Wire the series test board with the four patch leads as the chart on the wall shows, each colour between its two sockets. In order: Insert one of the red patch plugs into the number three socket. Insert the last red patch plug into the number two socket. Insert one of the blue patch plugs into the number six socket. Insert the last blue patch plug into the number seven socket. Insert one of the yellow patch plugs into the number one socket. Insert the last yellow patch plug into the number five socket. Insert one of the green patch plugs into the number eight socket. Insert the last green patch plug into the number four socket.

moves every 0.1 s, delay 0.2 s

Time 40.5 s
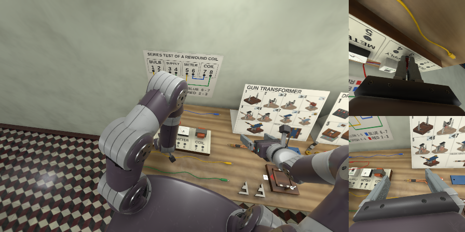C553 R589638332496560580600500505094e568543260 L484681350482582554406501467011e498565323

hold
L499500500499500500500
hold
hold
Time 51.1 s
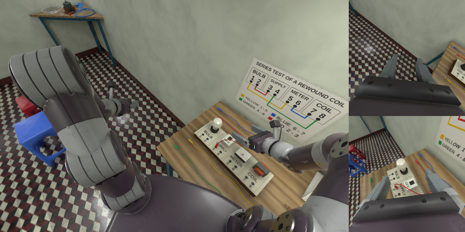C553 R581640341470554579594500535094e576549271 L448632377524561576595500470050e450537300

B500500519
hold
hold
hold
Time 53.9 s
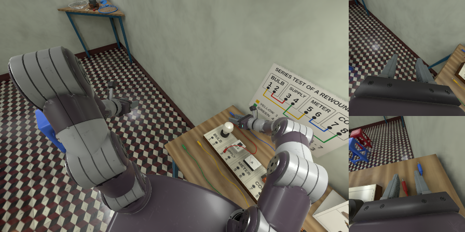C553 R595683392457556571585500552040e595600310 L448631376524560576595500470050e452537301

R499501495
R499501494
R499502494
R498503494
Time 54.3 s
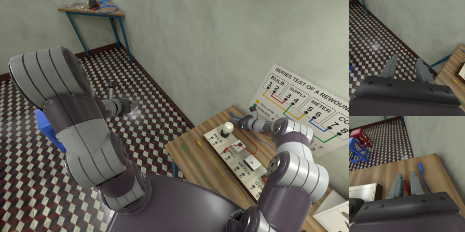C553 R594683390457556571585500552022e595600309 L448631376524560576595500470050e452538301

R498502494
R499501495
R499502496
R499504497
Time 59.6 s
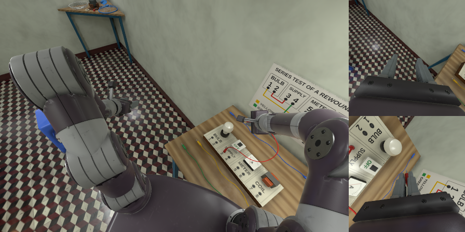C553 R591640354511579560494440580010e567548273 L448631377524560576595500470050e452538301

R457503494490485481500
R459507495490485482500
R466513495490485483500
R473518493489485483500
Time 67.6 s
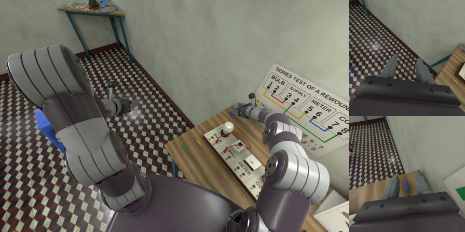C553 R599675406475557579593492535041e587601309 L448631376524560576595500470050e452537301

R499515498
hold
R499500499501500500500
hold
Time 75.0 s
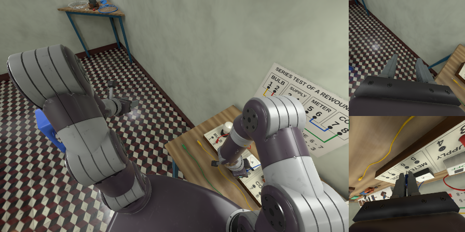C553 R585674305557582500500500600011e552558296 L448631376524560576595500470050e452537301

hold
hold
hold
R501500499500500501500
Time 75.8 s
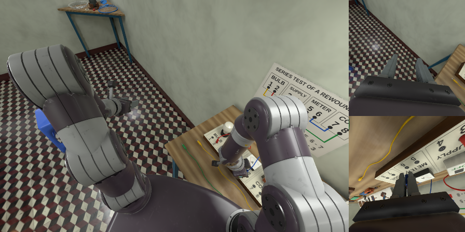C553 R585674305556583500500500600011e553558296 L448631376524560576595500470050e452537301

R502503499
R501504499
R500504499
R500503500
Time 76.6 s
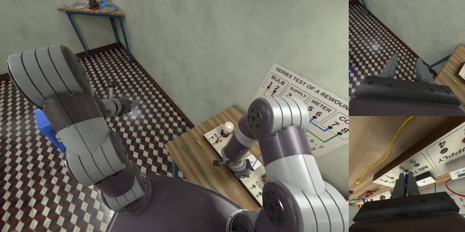C553 R586677306553585500500500600011e555560297 L448631376524560576595500470050e452537301

R501504499
R501506499
R501507499e500507500
R501506499
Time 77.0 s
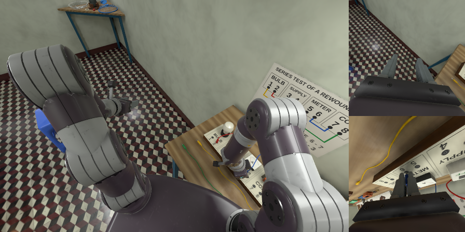C553 R586679306553585500500500600011e556561298 L449631376524560576595500470050e452537301

R501507499
R501508499
hold
hold
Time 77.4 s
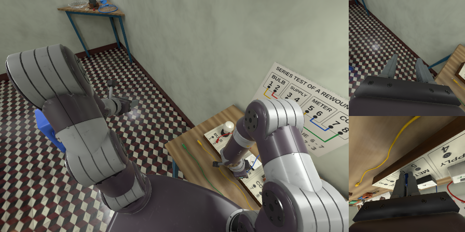C553 R586680306553585500500500600011e556562298 L449630377524560576595500470050e453536301

hold
R501502499500500502515
R499498499500500502511
R492486501
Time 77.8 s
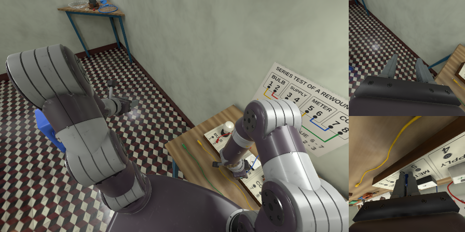C553 R586680306554584500500500600011e555563299 L449630377524560576595500470050e453536301

R485472501500500501508
R480459501503502501500
R481452502506504503518
R491455506510508507500
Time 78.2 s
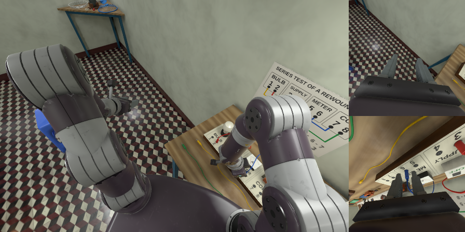C553 R581672306552585501500499600029e552556295 L448630376524560576595500470050e452536300

R502464510513513511504
R507478513513515514500
R508488515512516515500
R509493516510518515500
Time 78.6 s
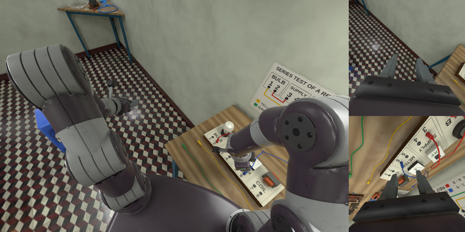C553 R578654310541591509516483597049e555539278 L449630377524560576595500470050e452536301

R510496516509519515500
R512498516509520513500
R513499516509521510504
R511499515510522508500
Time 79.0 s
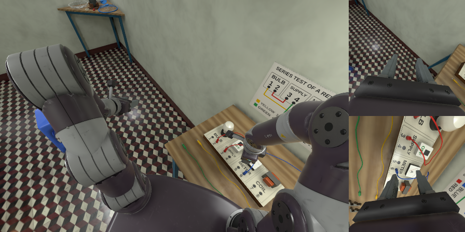C553 R583651317523596514546476585049e562536274 L448630376524560576595500470050e452536301

R510499514512522506497
R509498512514520505500
R507498510516518506500
R505498509519516507500
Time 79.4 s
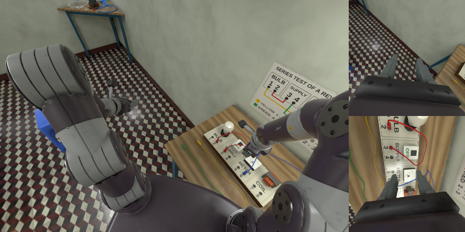C553 R588651323517596524574472561050e566536276 L448630376524560576595500470050e452536301

R504497507520515507500
R503496506520513509500
R501497506520511511500
R501497507519510513500e514503504
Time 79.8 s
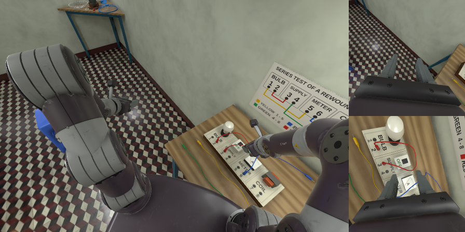C553 R590650328515587546589468532050e566541269 L448630377524560576595500470050e452536301

R500497506519508515500e518503509
R500497505519507517500e521507509
R499497503517506518500e524510509 Le500500499
R498497502513503515500
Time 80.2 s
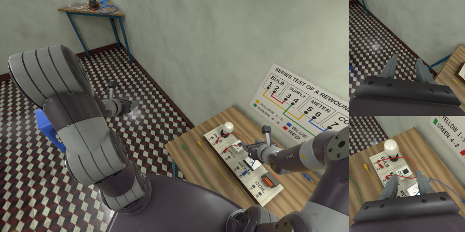C553 R590651331505573568598483511050e571544269 L448632376524560576595500470050e452537302

R499497501508501510500
R499498500504501505500
hold
hold
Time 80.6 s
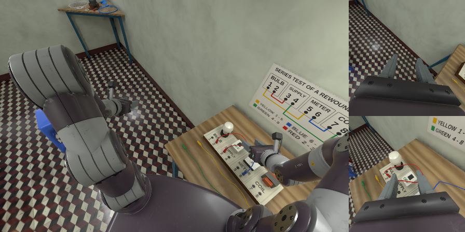C553 R590650332496561579600501505050e579548272 L448631377524560576595500470050e451537302

hold
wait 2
R500500500
R501501500
hold
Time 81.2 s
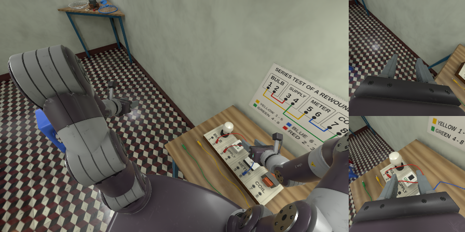C553 R590650332496560580600501505050e580549272 L448631377524560576595500470050e452537302

hold
hold
B500500498
B500500492
B500500482
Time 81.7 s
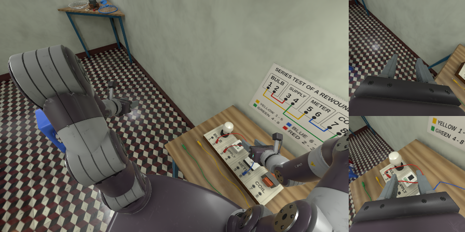C553 R590650332496560580600501505050e580549272 L448631376524560576595500470050e452537302

R500499499 B500500473
B500500465
B500500456
B500500448
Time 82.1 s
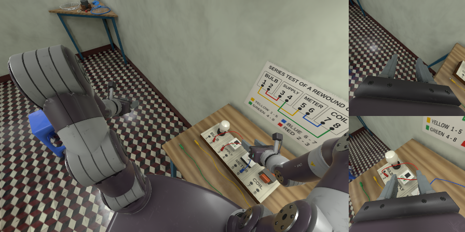C553 R590650332496560580600501505050e580549272 L448631376524560576595500470050e452537302

B500500442
B500500436
B500500431
B499500426
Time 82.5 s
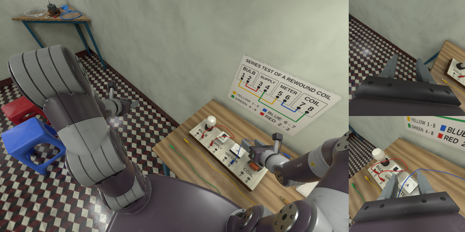C553 R590650332496560580600501505050e581549270 L448631377524560576595500470050e453537303

B499500424
B500500422
B500500420
B500500420
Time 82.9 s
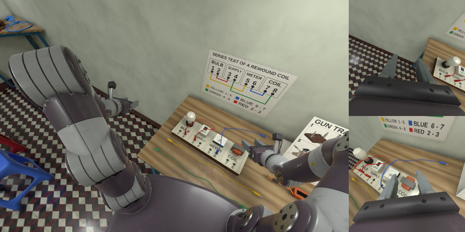C553 R590650332496560580600501505050e580549272 L448631377524560576595500470050e452537302

B500500422
B500500425
B500500427
B500500432
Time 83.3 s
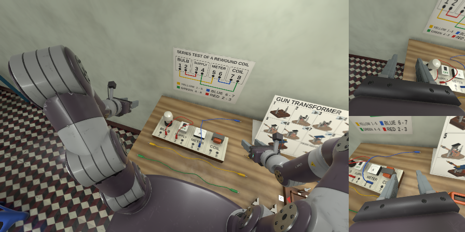C553 R590650332495560580600501505050e580549272 L448632376524560576595500470050e452537302

B500500438
B499500444
B499500451
B500500458
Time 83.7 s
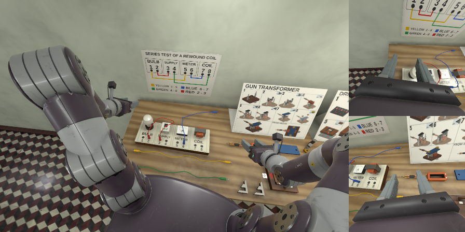C553 R590650332495560580600501505050e580549272 L448631377524560576595500470050e452537302

B500500467
B500500476
B500500486
B500500494
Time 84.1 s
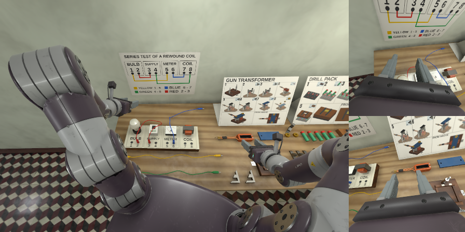C553 R590650332495560580600501505050e580549272 L448631377524560576595500470050e451537302

hold
hold
hold
L514505506500503500496
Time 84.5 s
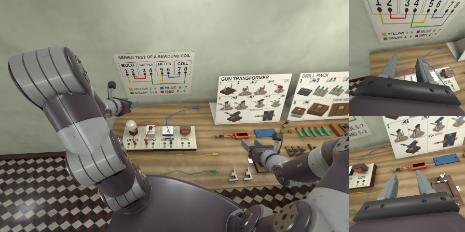C553 R590650332496560580600501505050e580549272 L448631377524560576595500470050e452537302

L529510513501506500493
L539515518501508500500
L545518521501509499500
L548519522501510499500
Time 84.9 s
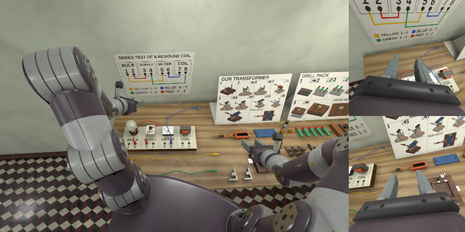C553 R590650332496560580600501505050e580549272 L457635381528560575593501464043e453539306

L549519522501510499500
L549519522502509499500
L548520521502509500503
L548519521501509500500
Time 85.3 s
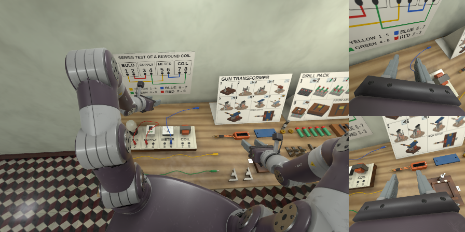C553 R590650332496560580600501505050e580549272 L478644391540559571587500451043e458547319

L548520521501509499495
L548520521501510499500
L548521521501510499500
L547523521501511499500
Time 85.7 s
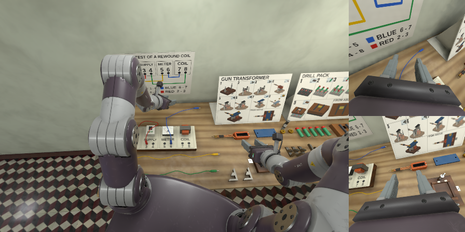C553 R590650332496560580600501504050e580549272 L499654401549558565580500439041e468557331

L546525520501513499500
L544527519501514499500
L543530518501516498500
L540533515501519498500
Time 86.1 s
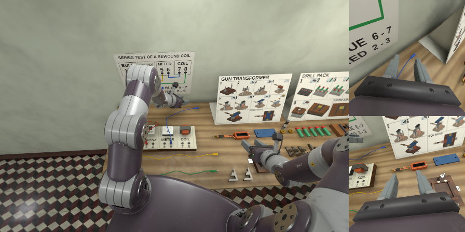C553 R590650332496560580600501505050e580549272 L520665411561557555567500426041e477571342

L533535511501520498500
L521530506501517499500
L510520502501512499500
L504509500501507499500
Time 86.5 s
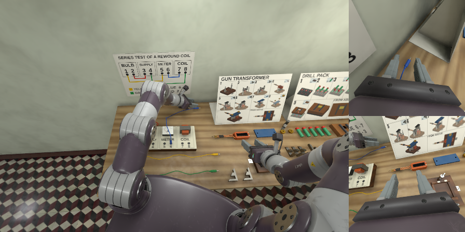C553 R590650331496560580600501505050e580549271 L536680417575556536543499410041e483594350

hold
hold
hold
hold
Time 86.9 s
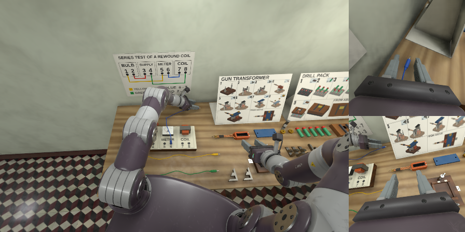C553 R590650331496560580600501505050e580549271 L538684418578555529535500406041e483604352

hold
hold
L500499498
hold
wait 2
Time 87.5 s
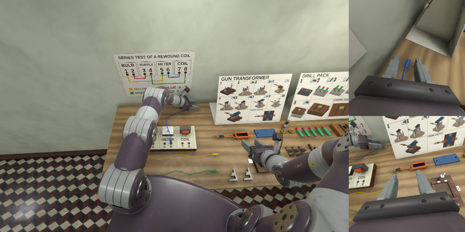C553 R590650331496560580600501505050e580549271 L538684418578555529535500406041e483604352

L500499499500500500482
L502500499
L504502499
L505502499
L503502499
